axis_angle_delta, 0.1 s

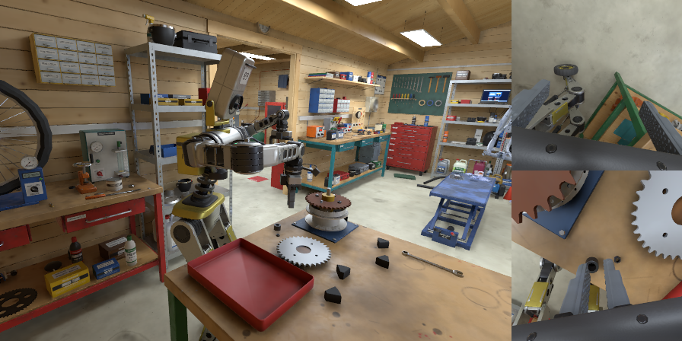R 387 -118 120, 0 0 -100, 30 -95 0, 18. L 241 437 212, 0 0 -100, 98 -19 0, 110. Base. Camera 503 -1074 500, -25 93 -26, 96 27 3

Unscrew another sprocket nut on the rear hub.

right position: 2.7 3.6 3.2; rotation: 0.00 0.00 -1.00 26.1
left position: 0.0 0.0 0.0; rotation: -0.30 -0.94 -0.18 0.1
base: 0.0 0.0 0.0
